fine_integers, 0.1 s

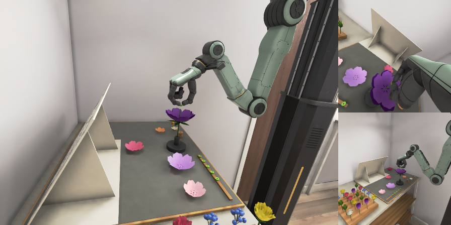R 458 169 211, -1 0 -100, 93 38 -1, 0, tips 22 42 129, 25 67 131, 8 53 85, -13 49 76. Base. Camera 437 836 391, 9 -95 -31, -99 -13 9
45849,16893,21108,-17490,-26028,85,0,2194,4194,12922,2461,6660,13076,806,5259,8516,-1329,4897,7563,0,0,0

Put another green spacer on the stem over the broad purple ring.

45850,16884,20230,-17503,-26033,61,9,2207,4404,12840,2474,6547,13000,798,5252,8525,-1327,4897,7633,3,0,1
